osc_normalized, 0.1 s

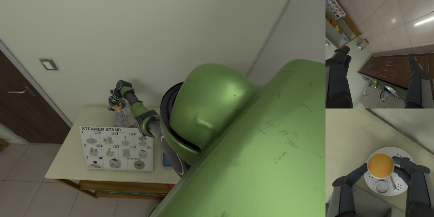R 702 -490 154, 26 -13 -96, -43 -90 0, 48, tips 0 -31 145, 12 34 146, -12 32 146. L 531 582 229, 49 31 -81, -87 19 -46, 126, tips 0 75 145, 12 -74 147, -12 -74 147. Base. Head -60 49. Camera 75 -68 932, 33 -57 -76, -87 -50 0

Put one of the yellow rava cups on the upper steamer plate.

[0.000, 0.000, -0.016, 0.000, 0.000, 0.000, 0.48, 0.000, 0.000, 0.000, 0.000, 0.000, 0.000, 0.000, 0.000, 0.000, 0.000, 0.000, 0.000, 0.000, 0.000, 0.000, -1.00, 0.000, 0.000, 0.000, 0.000, 0.000, 0.000, 0.000, 0.000, 0.000, 0.000, 0.000, 0.000, 0.000, 0.000]
